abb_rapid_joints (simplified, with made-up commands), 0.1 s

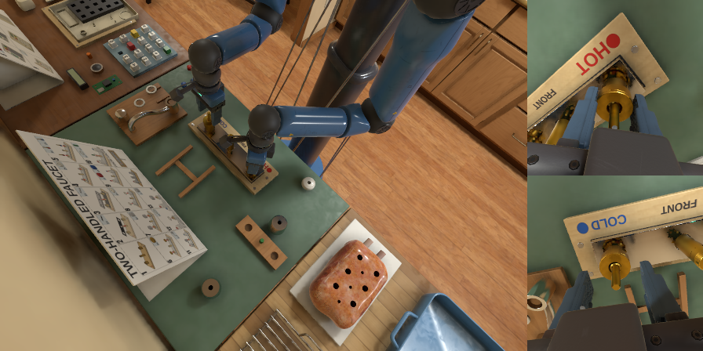R joints -31 -2 112 0 -111 -163, 370 -44 985, 0 0 -100, -24 97 0, 56. L joints -15 -18 122 0 -103 160, 316 153 954, 1 -1 -100, 56 83 0, 40. Torso joints 830. Base. Camera 555 446 1702, -30 -30 -91, -87 47 13
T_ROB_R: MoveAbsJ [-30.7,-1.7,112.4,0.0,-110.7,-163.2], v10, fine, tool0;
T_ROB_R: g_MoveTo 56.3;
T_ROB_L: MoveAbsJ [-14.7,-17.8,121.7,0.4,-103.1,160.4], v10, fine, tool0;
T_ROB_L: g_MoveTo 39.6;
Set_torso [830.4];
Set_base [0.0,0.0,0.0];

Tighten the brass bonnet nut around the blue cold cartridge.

T_ROB_R: MoveAbsJ [-30.5,-2.2,109.6,0.0,-107.4,-163.3], v150, fine, tool0;
T_ROB_L: MoveAbsJ [-14.7,-17.8,121.7,0.4,-103.2,160.4], v10, fine, tool0;
T_ROB_L: g_MoveTo 29.0;
Set_base [0.2,0.1,0.0];
